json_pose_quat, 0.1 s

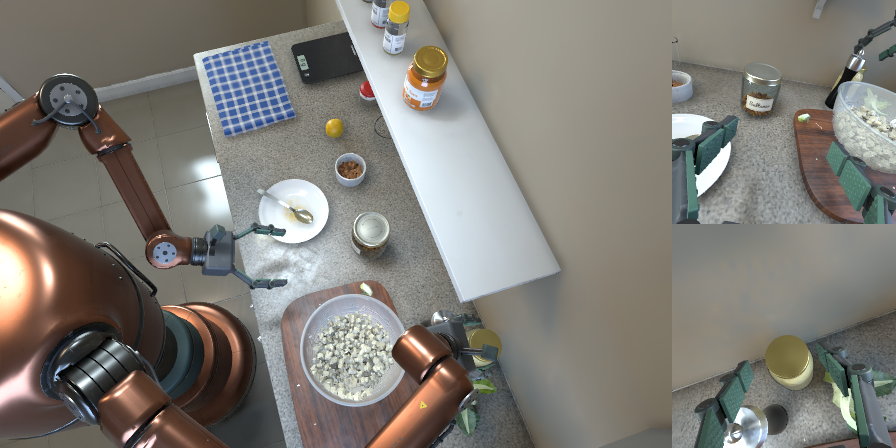R 409 -821 202, 41 -50 -76, -78 -63 0, 86. L 391 -333 146, 48 -78 -41, -85 -53 0, 115. Camera 177 -589 1156, 32 17 -93, 47 -88 1
{"right": {"position": [0.409, -0.821, 0.202], "rotation": [0.147, 0.847, -0.403, 0.313], "gripper": 0.086}, "left": {"position": [0.391, -0.333, 0.146], "rotation": [0.266, 0.734, -0.407, 0.474], "gripper": 0.115}}

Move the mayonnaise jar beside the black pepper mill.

{"right": {"position": [0.394, -0.803, 0.241], "rotation": [0.147, 0.848, -0.404, 0.311]}}
